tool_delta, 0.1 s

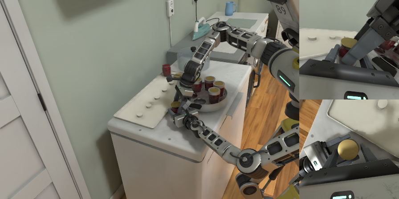R 64 706 1018, -37 93 -7, -20 0 98, 69. L 56 722 1022, -40 9 91, 92 0 40, 59. Base. Camera 1619, -6 54 84, 99 10 0

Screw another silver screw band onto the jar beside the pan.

R502500494500500500500 L500500500500500500489 B500500500
